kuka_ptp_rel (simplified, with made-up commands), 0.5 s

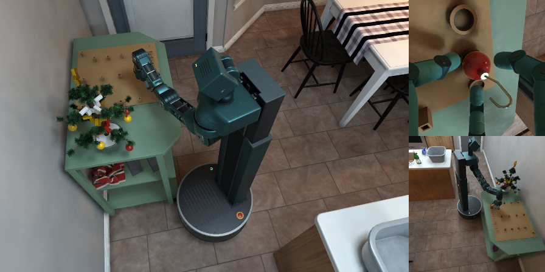R joints 81 63 56 0 -98 152, 122 -569 872, -33 21 -92, -49 80 36, 45, tips 0 -31 152, 27 16 153, -27 15 153. Torso joints 500. Base. Camera 407 507 2048, -27 -46 -85, -88 48 2

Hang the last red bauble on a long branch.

PTP_REL {A1 0.37, A2 -1.89, A3 1.46, A4 0.14, A5 0.42, A6 -0.33}
GRIP(43.9)
SET_thumb({thumb_x 0.0, thumb_y 1.5, thumb_z 0.0})
SET_index({index_x -1.6, index_y -1.4, index_z 0.0})
SET_middle({middle_x 1.5, middle_y -1.1, middle_z 0.0})
